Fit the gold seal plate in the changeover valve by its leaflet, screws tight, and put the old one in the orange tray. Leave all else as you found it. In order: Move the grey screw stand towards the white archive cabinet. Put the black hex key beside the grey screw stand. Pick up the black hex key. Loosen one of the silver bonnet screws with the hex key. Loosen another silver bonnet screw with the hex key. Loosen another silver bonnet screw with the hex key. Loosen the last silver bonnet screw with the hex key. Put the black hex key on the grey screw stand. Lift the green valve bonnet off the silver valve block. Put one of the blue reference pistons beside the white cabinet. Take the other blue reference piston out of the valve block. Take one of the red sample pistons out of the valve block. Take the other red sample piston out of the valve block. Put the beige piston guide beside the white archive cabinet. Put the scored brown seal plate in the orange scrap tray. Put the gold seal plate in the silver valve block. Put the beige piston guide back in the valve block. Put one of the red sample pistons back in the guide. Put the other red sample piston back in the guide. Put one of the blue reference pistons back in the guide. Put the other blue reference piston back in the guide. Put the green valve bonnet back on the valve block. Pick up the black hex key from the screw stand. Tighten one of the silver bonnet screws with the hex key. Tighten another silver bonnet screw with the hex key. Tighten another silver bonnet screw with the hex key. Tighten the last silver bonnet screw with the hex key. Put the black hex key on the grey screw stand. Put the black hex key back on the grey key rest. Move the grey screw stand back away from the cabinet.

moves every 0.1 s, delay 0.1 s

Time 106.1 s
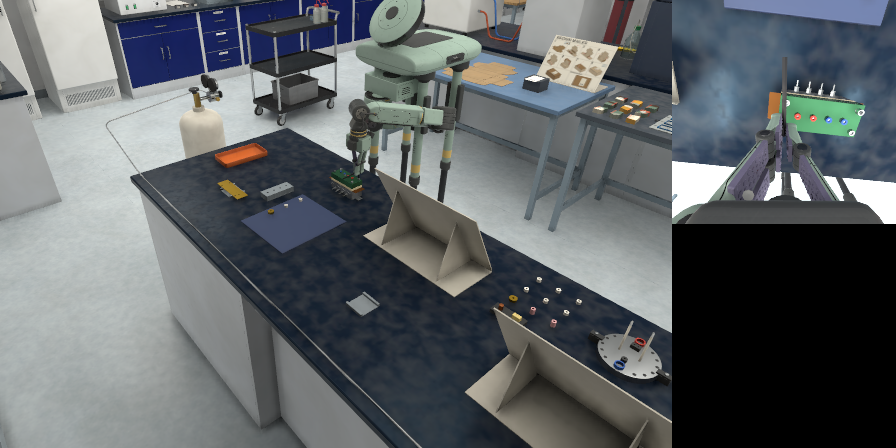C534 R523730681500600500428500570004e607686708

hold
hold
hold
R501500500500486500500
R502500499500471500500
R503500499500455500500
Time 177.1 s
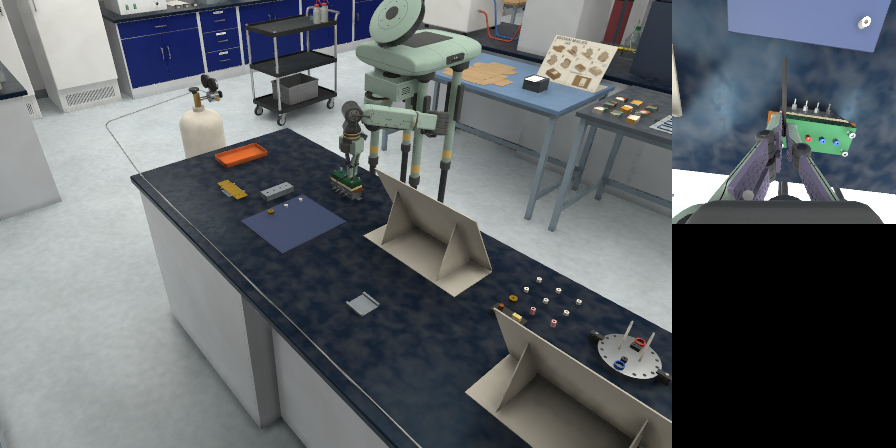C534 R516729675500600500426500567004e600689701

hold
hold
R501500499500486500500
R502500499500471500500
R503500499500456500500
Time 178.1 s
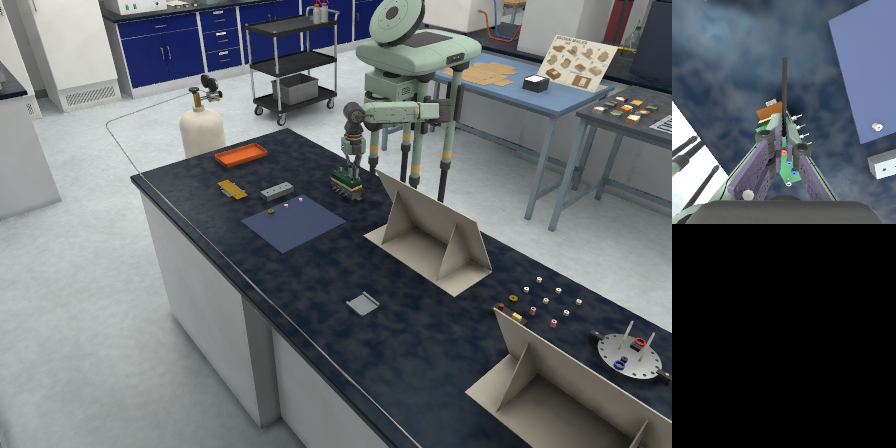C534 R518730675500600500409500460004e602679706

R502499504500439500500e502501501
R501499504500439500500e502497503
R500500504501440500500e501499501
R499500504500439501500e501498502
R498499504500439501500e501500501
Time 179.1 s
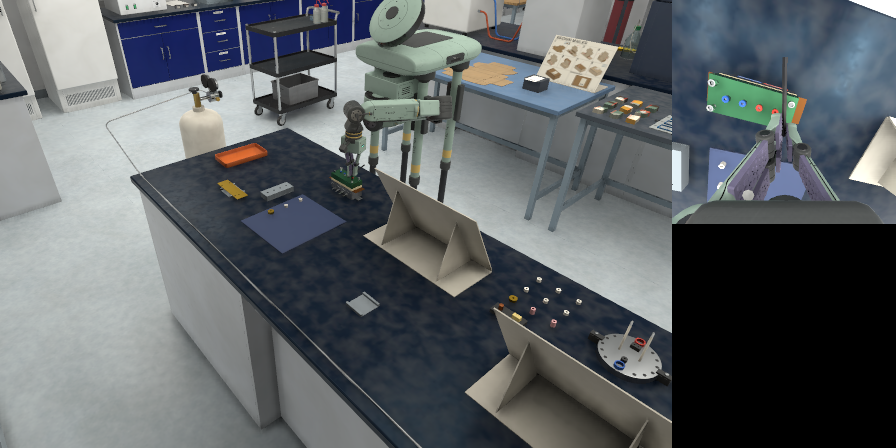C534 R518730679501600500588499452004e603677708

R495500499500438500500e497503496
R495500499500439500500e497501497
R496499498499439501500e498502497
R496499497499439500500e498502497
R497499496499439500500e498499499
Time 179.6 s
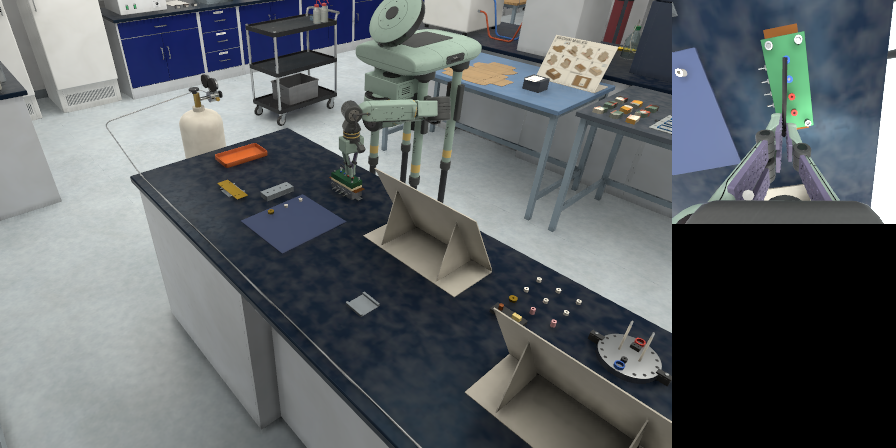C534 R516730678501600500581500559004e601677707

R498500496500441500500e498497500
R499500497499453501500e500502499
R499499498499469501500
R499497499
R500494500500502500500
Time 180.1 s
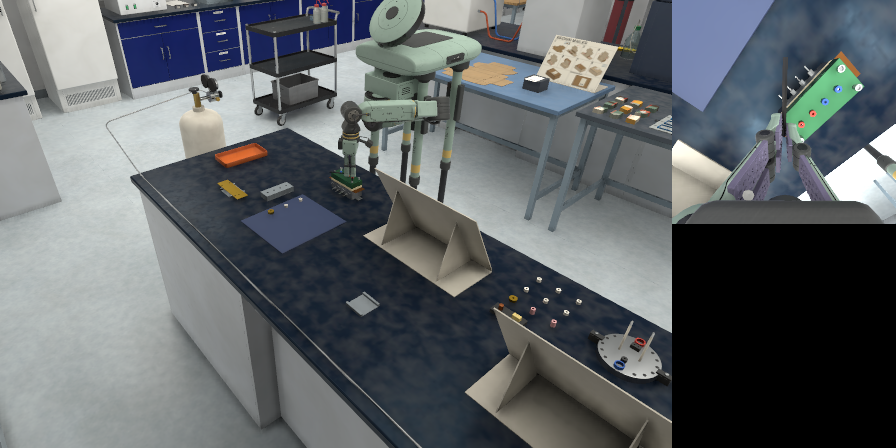C534 R515730677500600500513500599004e600677706

R500495501500526500500
R501498503500547500500
R501501503500556500500e502518493
R502500503500559500500
R503500503500558499500e502513496
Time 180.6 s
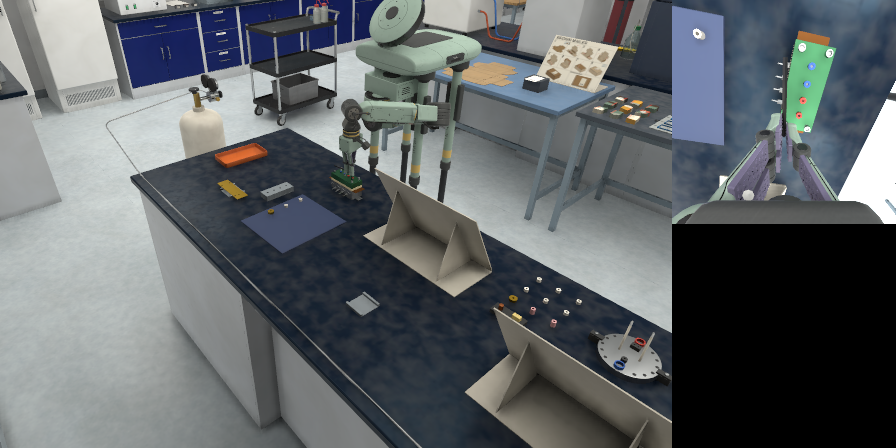C534 R515728678500600500571500570004e601682704

R503500502500559500500e501506499
R503500501500559500500e502502501
R504500500501559500500e503500502
R504500500500558500500e501501501
R504500499500558500500e502502501
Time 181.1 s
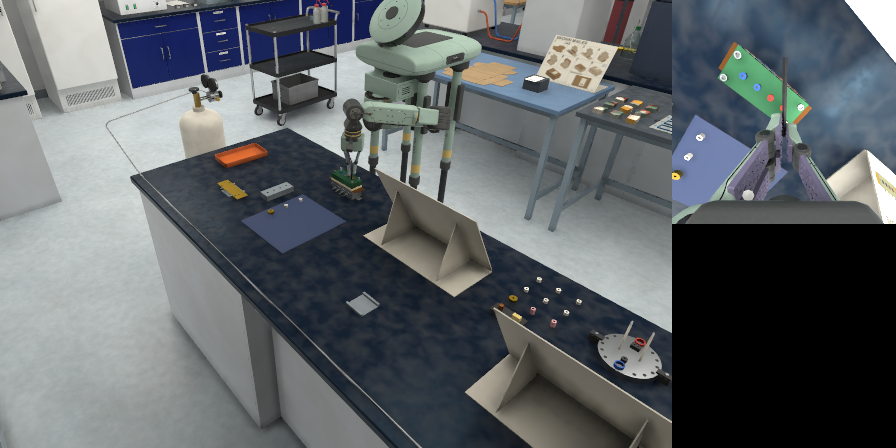C534 R517728678500600500596500471004e602685704

R503500498500559500500e502499502
R503500497500558500500e501500501
R502500497500558500500e502498502
R501500497500557500500e500500500
R501500497500558500500e500497501
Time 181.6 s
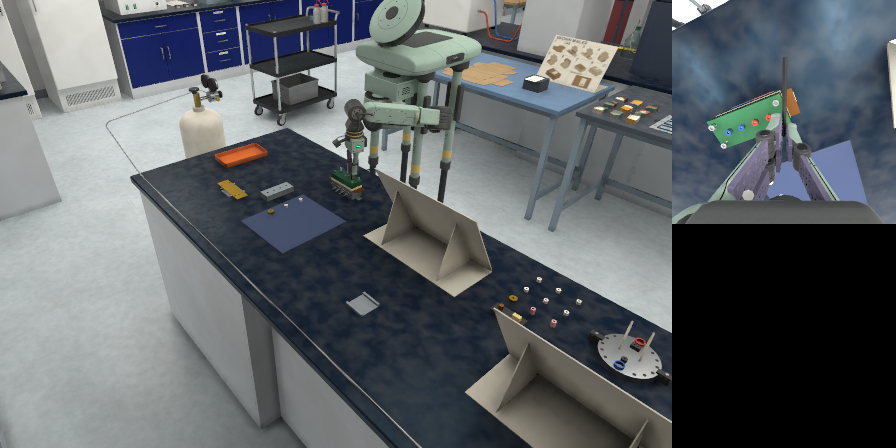C534 R518728677500600500521500402004e603685704

R500500496500559500500e498502498
R499500496500558500500e498498499
R498500496500559500500e497503497
R498500497500558500500e498498499
R497500498500559500500e497503497
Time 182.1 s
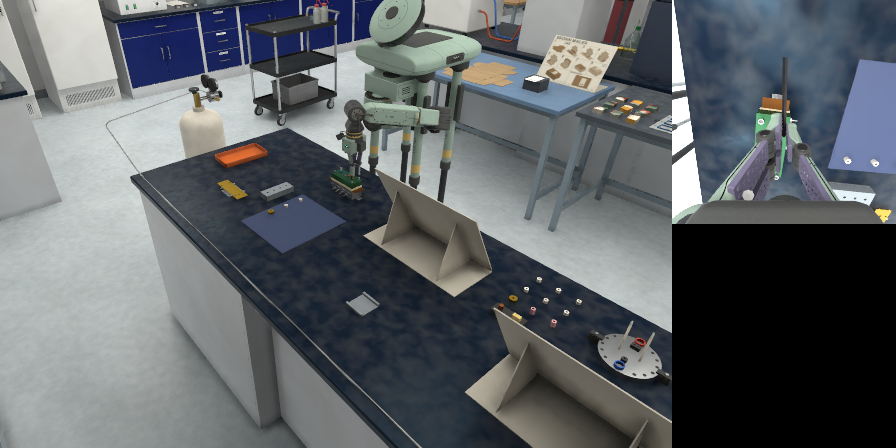C534 R518728675500600500424500435004e602685704

R497500499500558500500e497499498
R496500499500557500500e497502497
R496500500500559500500e497496499
R496500501500557500500e497500498
R498500501500545500500e498505497
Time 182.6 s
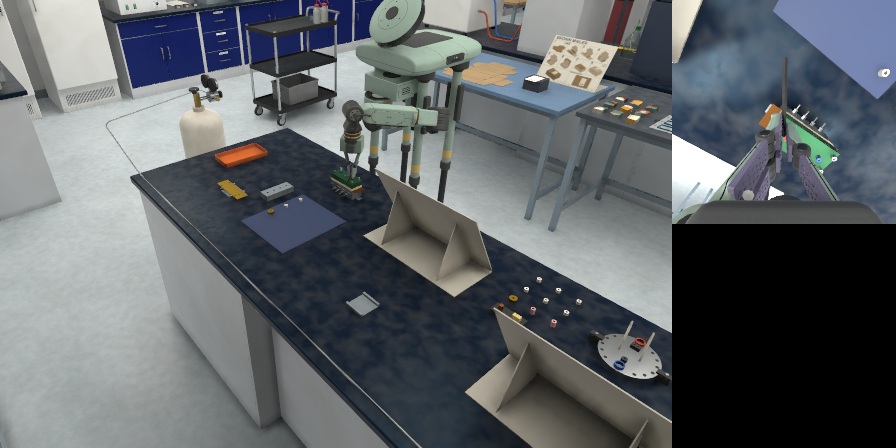C534 R516728675500600500406500535004e600686703

R498500500500530500500
R499503500500516500500
R500506500
R500505500
hold
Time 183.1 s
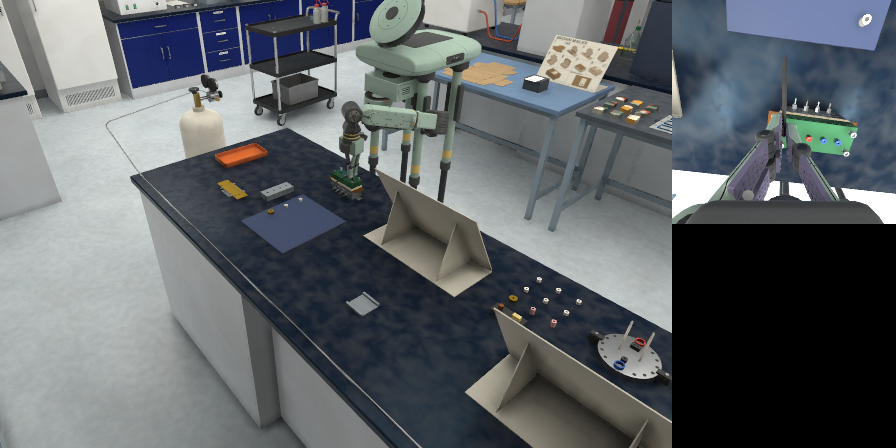C534 R516730675500600500426500567004e600689701

hold
R500500500500486500500
R501500499500471500500
R503500499500456500500
R504500499499445501500e504478512
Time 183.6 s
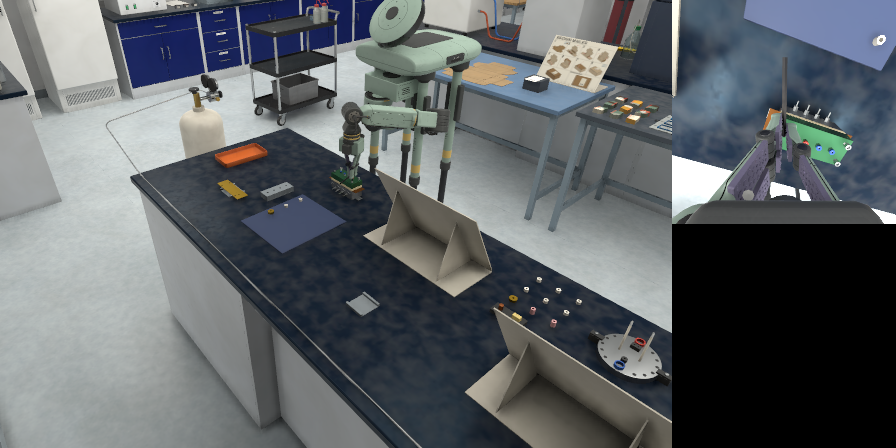C534 R516730675501600500410500544004e600687702

R504499500499440500500e505475514
R504500501500439500500e503480512
R503500502500439500500e502491506
R503500503500439500500e503500502
R502500504500439500500e502499502
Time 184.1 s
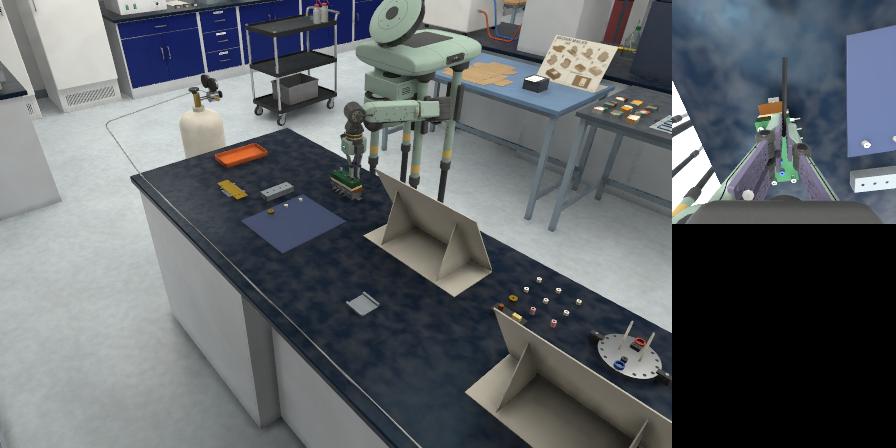C534 R518730675500600500419500441004e602678707

R501500504500438500500e502502501
R500500504501440500500e501497503
R499500504501439501500e500499501
R498500504500439501500e501497502
R497499504500439500500e500499500
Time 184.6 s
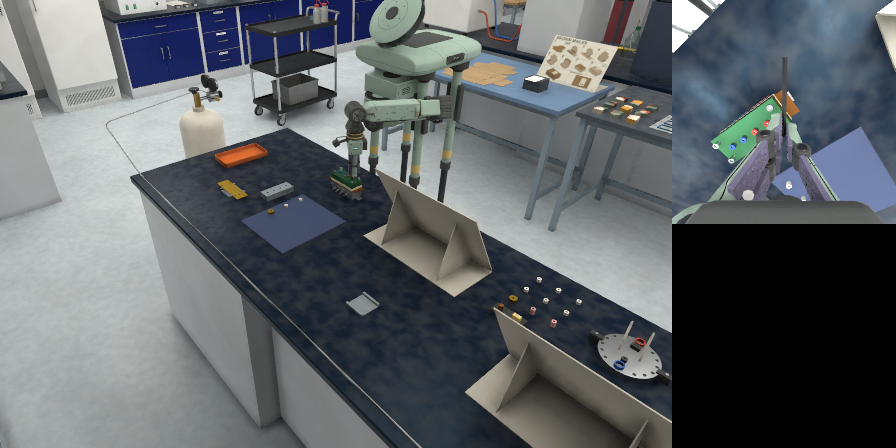C534 R519730677500600500519500402004e603677709

R496499503500440500500e499500499
R495499503500439501500e498501498
R495499502499438501500e499504497
R495500501500438501500e498502497
R495500499500438501500e497501497
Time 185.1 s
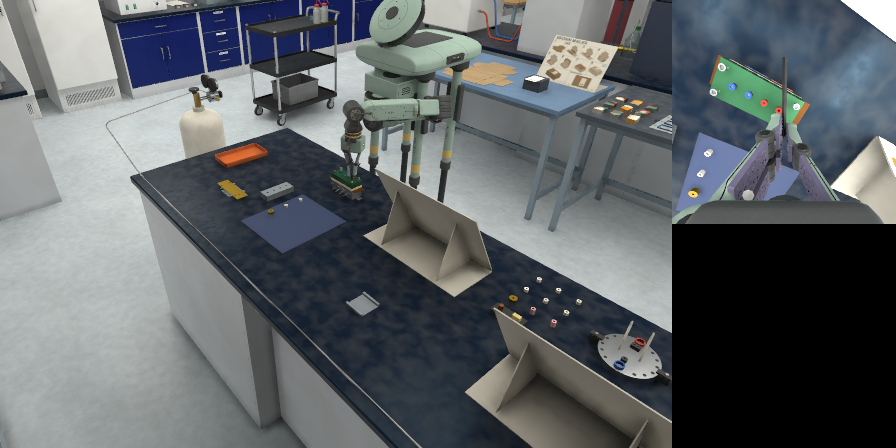C534 R517730679501600500596499473004e602676708

R495500499500439500500e497505495
R496500498499440500500e497506495
R496500497499439500500e498502497
R497500496499438501500e498499499
R498500496500441501500e499500499
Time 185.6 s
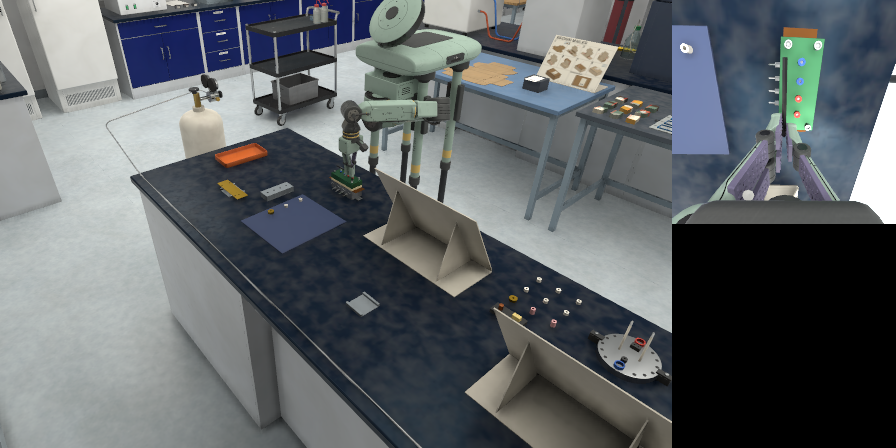C534 R515730678501600500566499575004e600677706

R499500497500455501500e499497501
R499499498500469500500
R499497499
R500494500499502500500
R500495501499526501500
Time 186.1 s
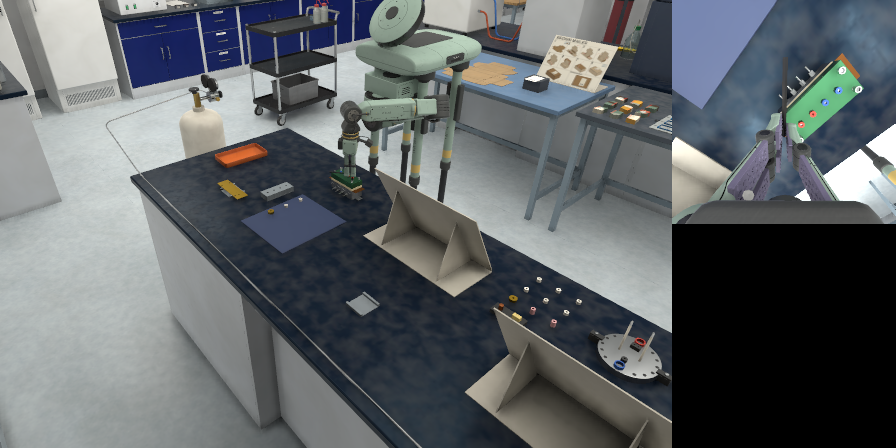C534 R515729677501600500513499599004e599675707

R501498503500547500500
R501500503501556500500e501518492
R502500503500558500500
R503500503500557500500
R503501502500558500500e501508498
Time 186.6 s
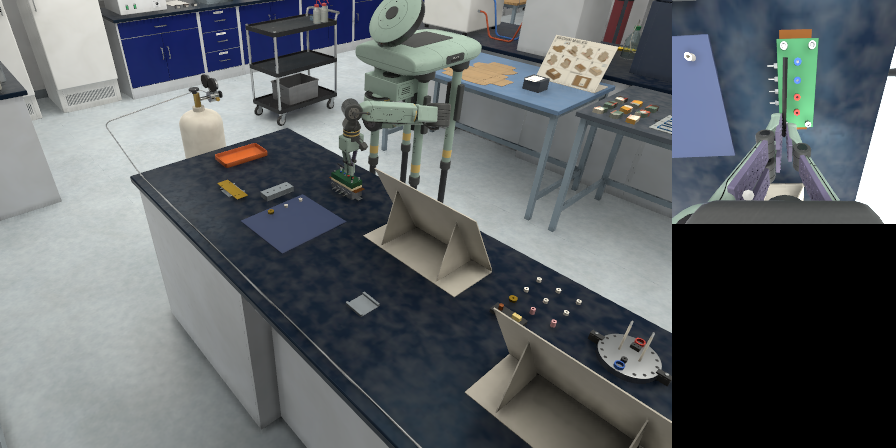C534 R516728678500600500585500553004e601682704

R503501501500559499500
R504500501500559500500e503499503
R504500500500559500500e504500503
R504499499500557500500e503496504
R503500498500559500500e502503500
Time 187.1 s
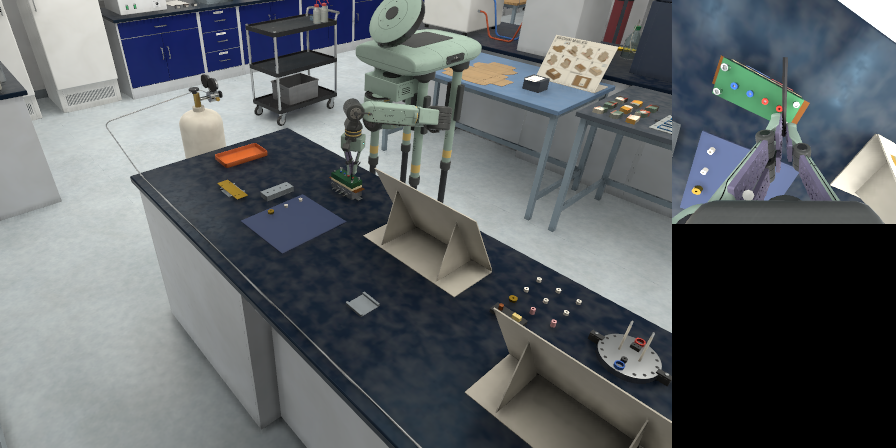C534 R517728678500600500588500452004e602685704

R503500497500559500500e502501501
R502500497500558500500e501502500
R501500497500558500500e500498501
R500500496500559500500e499498500
R500500496500557500500e499498500
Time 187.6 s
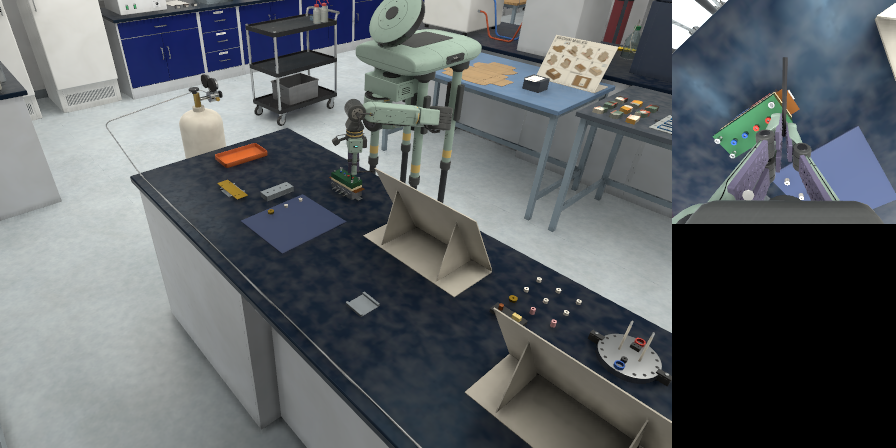C534 R518728677500600500499500400004e603686704

R499500496500557500500e499500499
R499500497500559500500e497500498
R498500497500558500500e497500498
R497500498500559500500e497499498
R496500499500558500500e497499498
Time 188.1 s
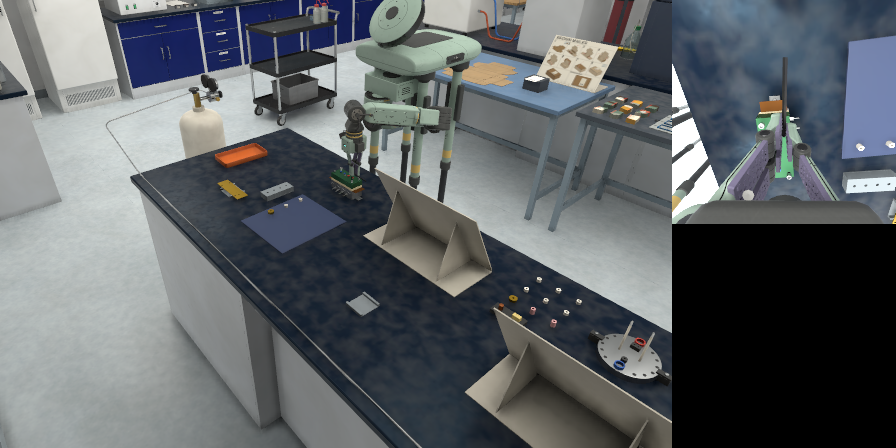C534 R518728675500600500412500452004e602685704

R496500499500560500500e497499498
R496500499500558500500e496503496
R497499500500556500500e497499498
R498500501500545500500
R499501501500529500500e499503498
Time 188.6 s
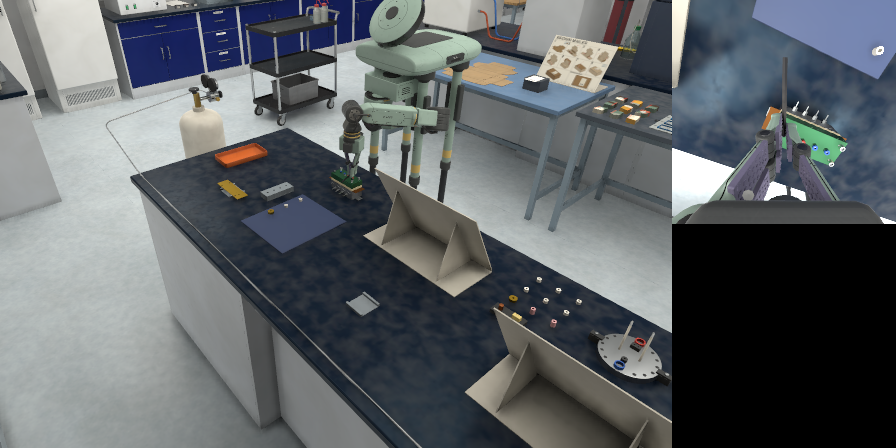C534 R516728675500600500414500551004e600685702

R499503501500516500500
R499506500
hold
R500502500
hold
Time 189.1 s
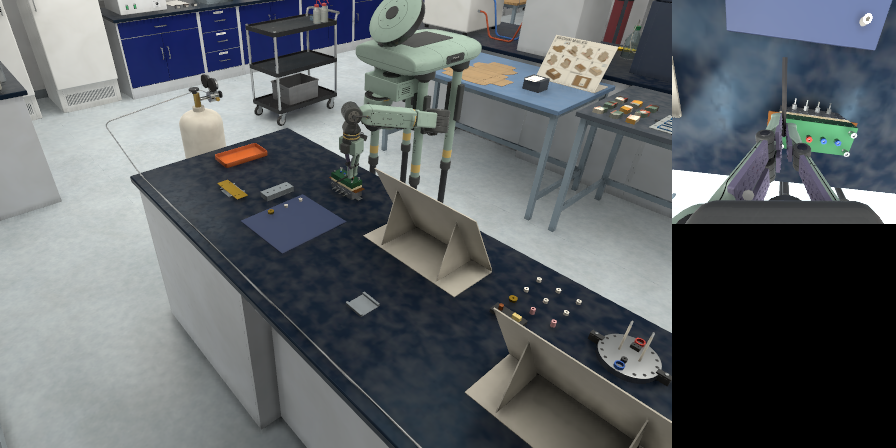C534 R516730675501600500426500567004e600687702

hold
R500500500500486500500
R501500499500471500500
R502499499500458500500
R503499499500448500500
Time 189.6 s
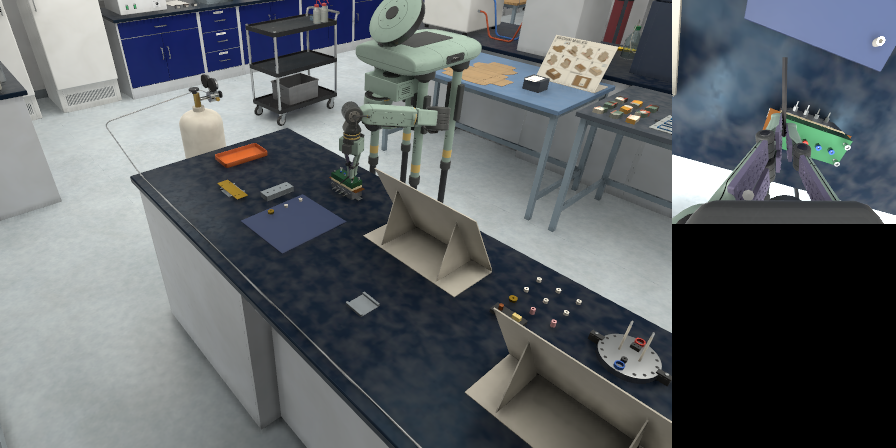C534 R516730675501600500410500544004e600685703

R504499500499443500500e504477514
R504499501499442500500e504488509
R503499502500443500500e503493506
R502499503500442500500e503500502
R502499503500442500500e502499502
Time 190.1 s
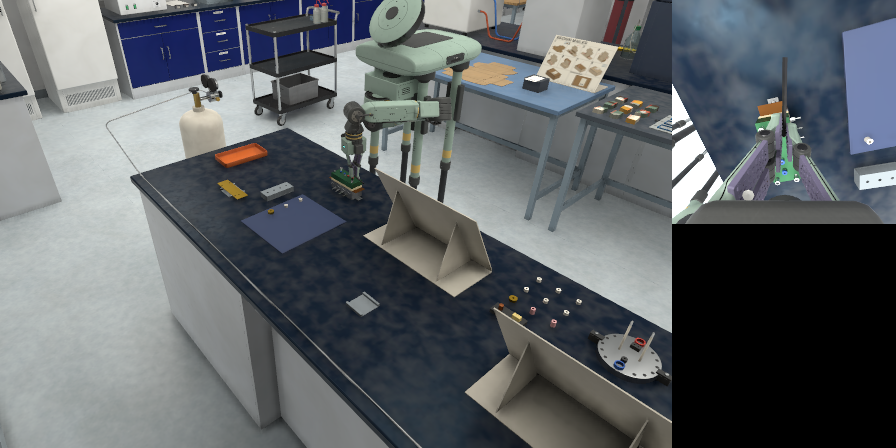C534 R518730675500600500416500446004e602678707

R501499504500441500500e504503501
R500499504501442501500e503498503
R499499504500442501500e502500501
R498499504500442501500e501501500
R497500504500442501500e500501500
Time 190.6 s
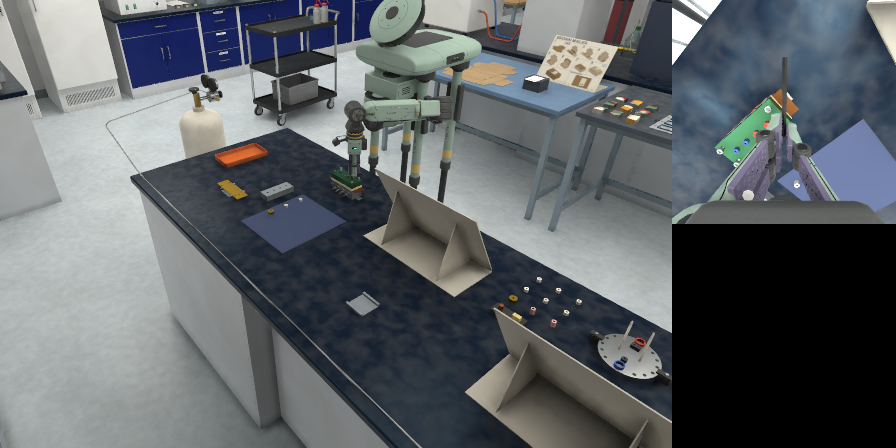C534 R519729677501600500507499400004e603677708

R497500503500442501500e500503499
R496500503500443501500e499500499
R495500502500442501500e498503497
R495500501500443501500e498501498
R495500500500443501500e498503497
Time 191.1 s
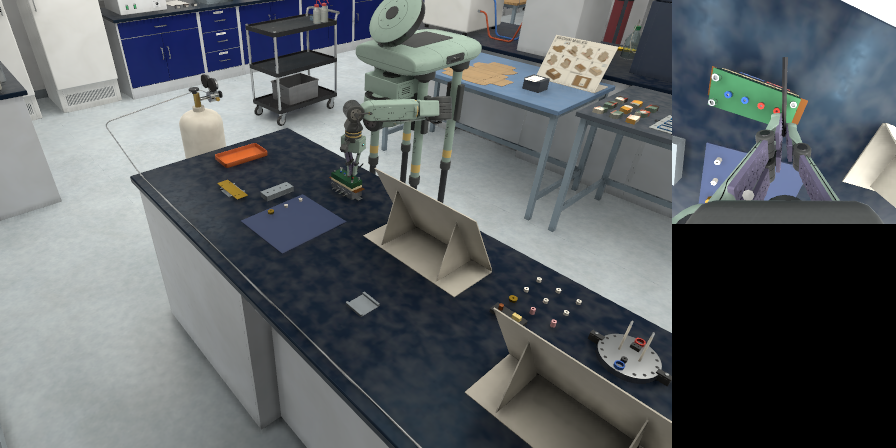C534 R517729679501600500591499458004e602677708

R495499499500442500500e498503496
R495499499500442500500e497499498
R496500498499442501500e498499499
R497500497499442500500e498497500
R497500497500442500500e498503497
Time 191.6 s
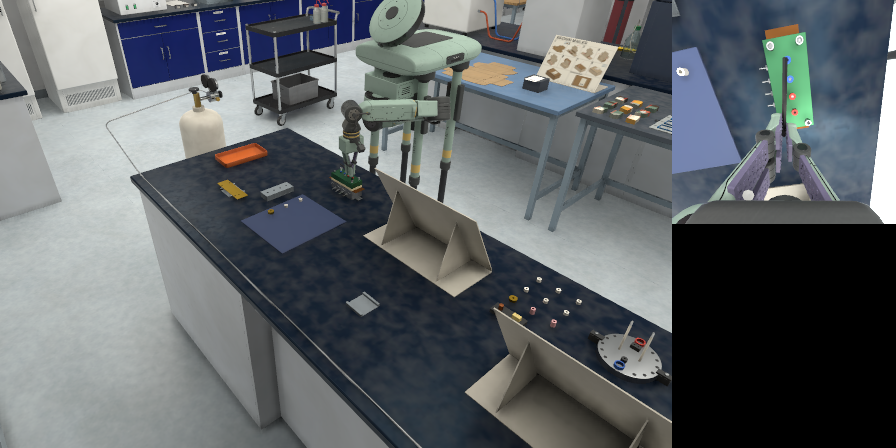C534 R515729678500600500581500559004e601677707

R498500496500442500500e498498499
R499500496499444500500e499496501
R499500497499456500500e500501499
R500500498500470501500
R500500499500485501500
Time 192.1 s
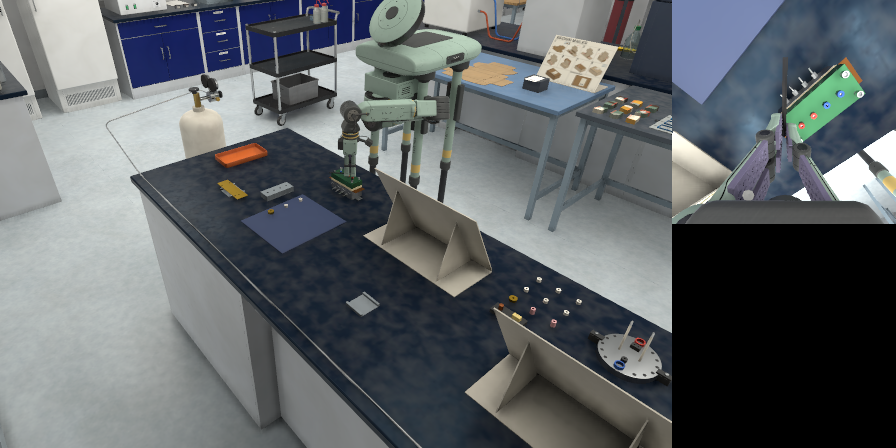C534 R515729676501600500502500600004e600676706

R500500500500495500500
R499500500500499500500
hold
hold
R500496500
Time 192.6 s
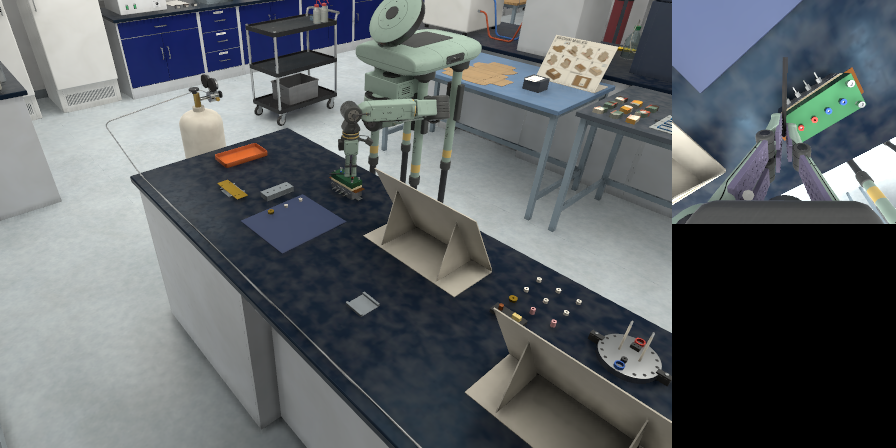C534 R515729676500600500493500600004e600676706

R500492500
R500488500
R500486500500502500500
R500480500500512499500
R500475499500525499500e494501495
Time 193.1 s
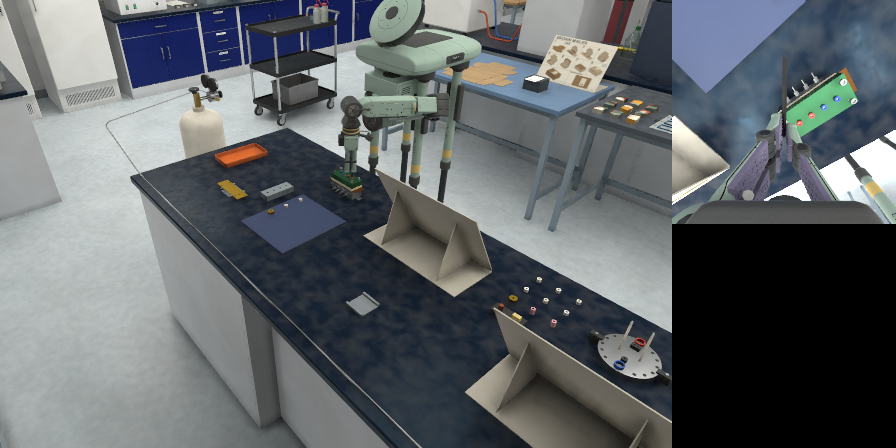C534 R515724676500600500496500600004e599674707

R499468498499536498500e491502493
R499463497497543496500e488499492
R499459496494546493500e484500489
R498459495490546492500e485498491
R497460493485545492500e489496495
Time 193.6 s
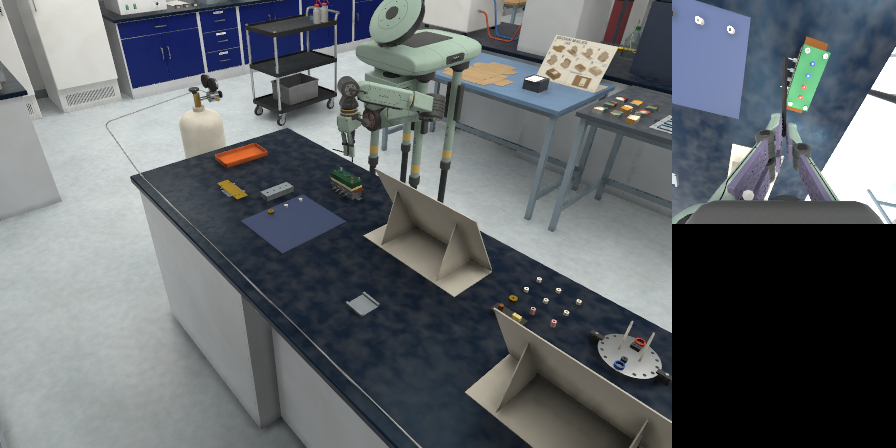C534 R514705675505600492563503578004e594674704

R497458491479543492500e496497499
R496459488472539494500
R494459485466537497500e519498514
R493461482462531500500e528505517
R492463480460526502500
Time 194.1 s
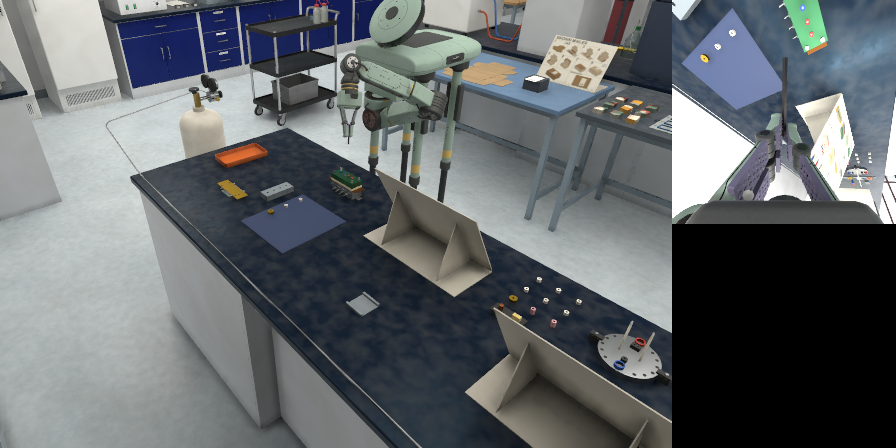C534 R512683669494584445598514511004e595673705

R491470478462520504500
R491479478467515504500
R493490483475510503500
R495499489483506502500
R497502495491503502500
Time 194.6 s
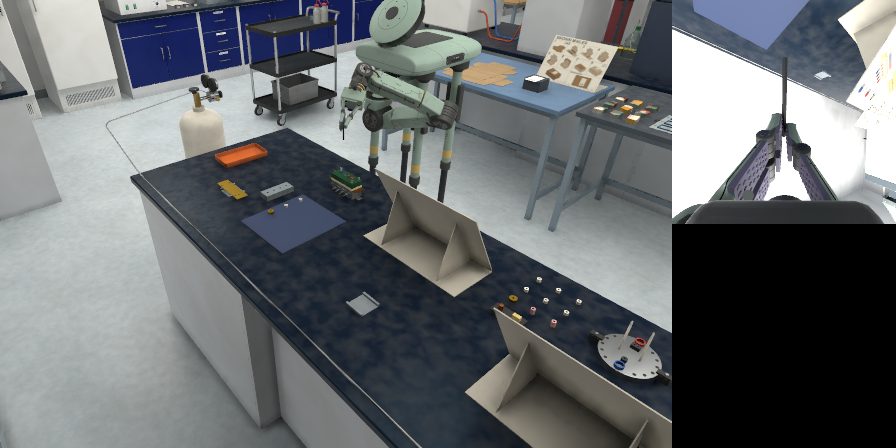C534 R508671659471541414596513474004e607684709

hold
R500501500
hold
hold
hold
R492498503
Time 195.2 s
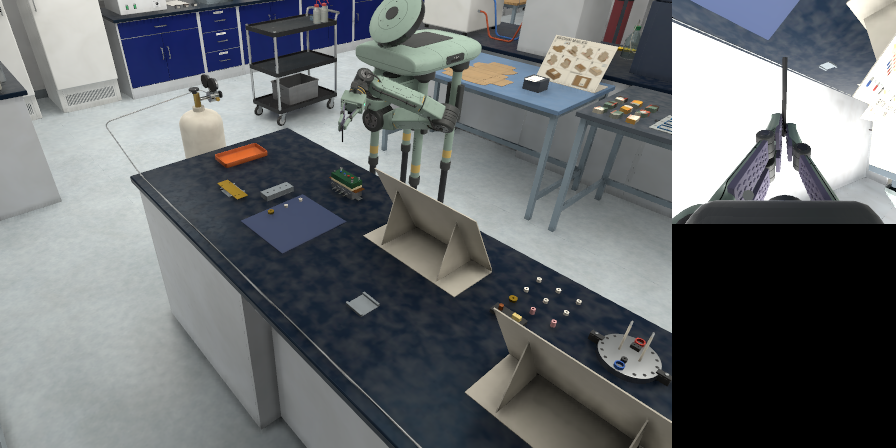C534 R508672658469536412595513471004e609687710

R482497506501499500500
R469500511508498499500
R458504515515497498500
R449510518524496496500
R444515521529496495500
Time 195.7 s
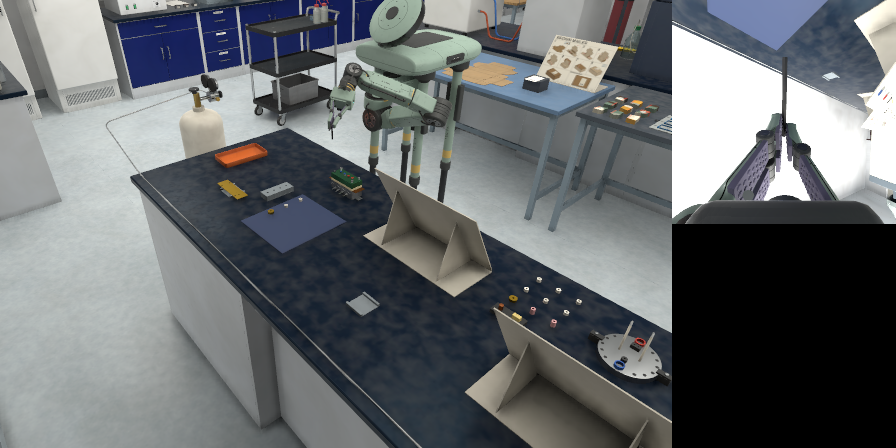C534 R496672662471546416596515475004e597677704

R442521523532498493500
R445526523531501492500
R448531521530505491500
R450537520529509490500
R454543518526514489500e442525484
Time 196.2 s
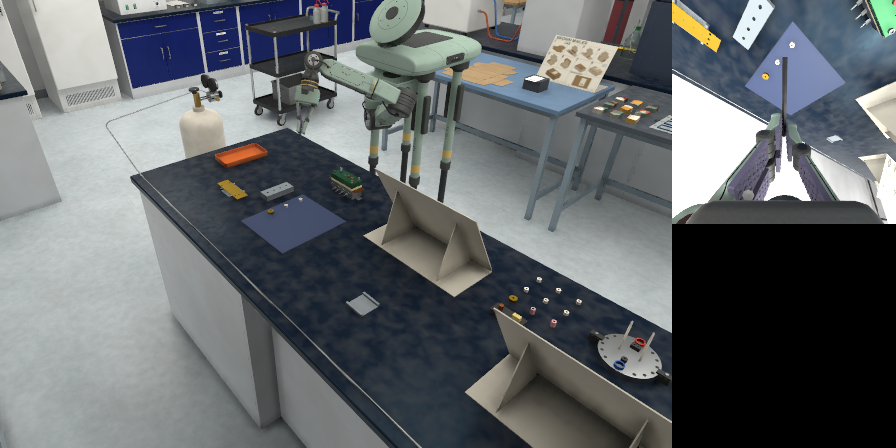C534 R466684673482587454598511484004e560667694

R457547517523519488500
R463552515518524488500
R468554513513528490500
R475555510508530493500e474521497
R480557507505530495500e482520497
